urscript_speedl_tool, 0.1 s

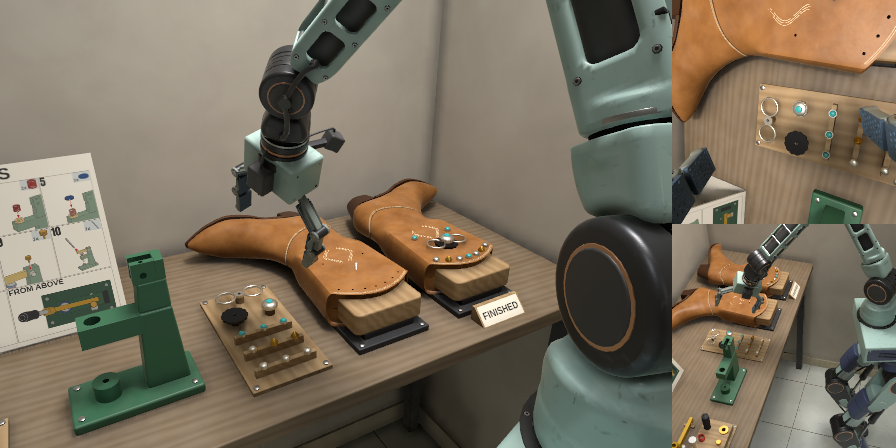R -96 365 754, -15 91 40, 73 37 -57, 138. Base. Camera 1345, 0 42 91, 100 0 0

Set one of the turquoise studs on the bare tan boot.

speedl(in_tool([-0.077, -0.003, -0.012, -0.12, -0.23, 0.85]), a=5)
rq_move(0)
set_base([0.000, 0.000, 0.00])
